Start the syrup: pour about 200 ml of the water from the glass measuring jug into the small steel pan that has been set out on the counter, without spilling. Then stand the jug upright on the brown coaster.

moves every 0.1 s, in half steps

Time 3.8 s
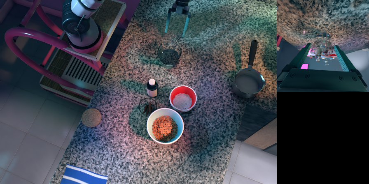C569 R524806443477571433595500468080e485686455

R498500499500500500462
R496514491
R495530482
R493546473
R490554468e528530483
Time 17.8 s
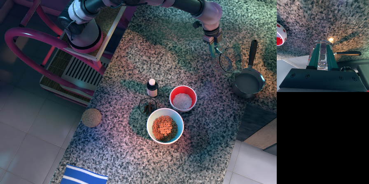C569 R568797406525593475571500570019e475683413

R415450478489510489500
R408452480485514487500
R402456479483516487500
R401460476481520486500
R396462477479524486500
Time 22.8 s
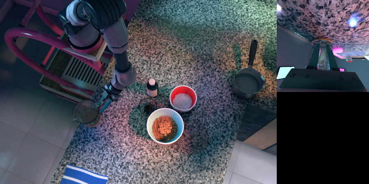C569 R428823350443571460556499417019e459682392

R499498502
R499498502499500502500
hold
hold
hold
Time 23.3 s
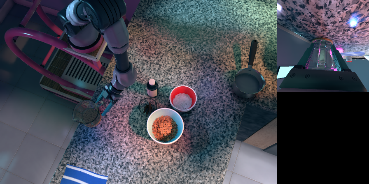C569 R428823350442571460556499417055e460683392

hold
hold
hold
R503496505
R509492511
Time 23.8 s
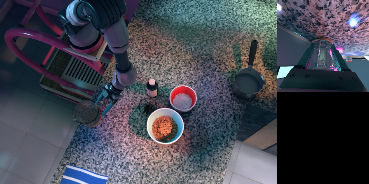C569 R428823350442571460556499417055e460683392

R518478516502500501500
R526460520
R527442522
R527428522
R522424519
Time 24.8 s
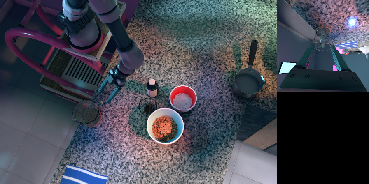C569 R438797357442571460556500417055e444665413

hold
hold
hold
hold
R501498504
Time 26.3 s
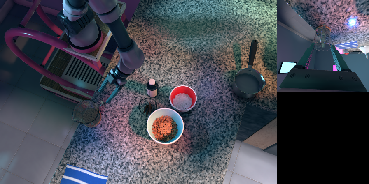C569 R438797357442571460556500417055e444665413

hold
hold
hold
hold
hold
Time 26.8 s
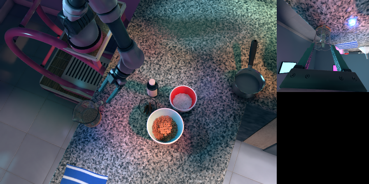C569 R438797357442571460556500417055e444665413

done
